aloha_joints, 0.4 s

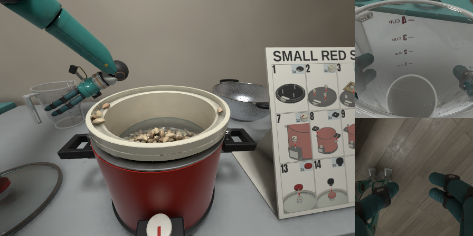R joints 100 89 -74 100 105 -98 120, 437 -380 310, -1 -5 -100, 7 -100 4, 40, tips 0 -29 146, 12 28 147, -12 28 146. L joints 63 84 -99 72 -99 103 66, 191 684 81, -81 40 -43, 45 89 0, 104, tips 0 62 145, 12 -60 146, -12 -59 146. Torso joints 475. Base. Head 46 29. Camera 171 65 273, 61 63 -48, 72 -70 0
[1.095, 1.463, -1.720, 1.248, -1.720, 1.791, 1.152, 0.83, 0.000, 0.062, 0.145, 0.012, -0.060, 0.146, -0.012, -0.059, 0.146, 1.744, 1.557, -1.292, 1.744, 1.840, -1.717, 2.091, 0.32, 0.000, -0.029, 0.146, 0.012, 0.028, 0.147, -0.012, 0.028, 0.146, 0.475, 0.000, 0.000, 0.000, 0.800, 0.505]

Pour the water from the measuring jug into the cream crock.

[1.095, 1.461, -1.720, 1.249, -1.719, 1.789, 1.154, 0.98, 0.000, 0.074, 0.145, 0.012, -0.072, 0.146, -0.012, -0.072, 0.146, 1.745, 1.558, -1.292, 1.745, 1.840, -1.717, 2.091, 0.32, 0.000, -0.029, 0.146, 0.012, 0.028, 0.147, -0.012, 0.028, 0.147, 0.474, 0.000, 0.000, 0.000, 0.800, 0.505]
